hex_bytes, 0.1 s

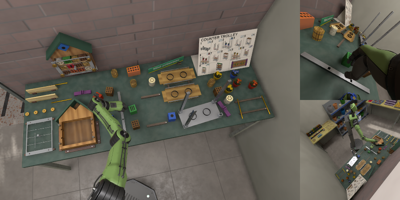R -209 1302 476, 15 99 2, 97 -15 19, 29, tips 15 25 124, 23 70 126, 6 69 125, -10 40 66. Base. Camera 1381, -1 92 38, 100 1 0

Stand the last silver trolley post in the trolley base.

8047F186D81F806800B0B800800800800800800800800800800800800800800800
